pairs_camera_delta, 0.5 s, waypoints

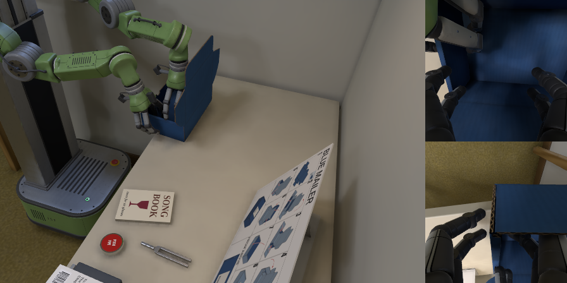R -194 -51 1195, 32 75 58, 36 -66 66, 34, tips 18 -23 145, 18 28 146, -18 26 146, -18 -24 145. L -108 -121 1196, -2 75 66, 38 -61 70, 118, tips 18 61 146, 18 -74 144, -18 -57 147, -18 60 146. Base. Camera 802, 6 -74 -67

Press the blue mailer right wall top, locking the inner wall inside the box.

R: position x=+1 y=+1 z=+0 rotation rx=+0.0 ry=-0.1 rz=+0.1 grip=-1 thumb thumb_x=+0 thumb_y=-1 thumb_z=+0 index index_x=+0 index_y=-2 index_z=+1 middle middle_x=+0 middle_y=-1 middle_z=+1 ring ring_x=+0 ring_y=-1 ring_z=+1 | L: position x=-7 y=+12 z=+22 rotation rx=+4.4 ry=+1.4 rz=-0.6 grip=-10 thumb thumb_x=+0 thumb_y=+0 thumb_z=+0 index index_x=+0 index_y=+39 index_z=+5 middle middle_x=+0 middle_y=-3 middle_z=+0 ring ring_x=+0 ring_y=+1 ring_z=+0 | base forward=+1 left=+0 turn_left=+0.0
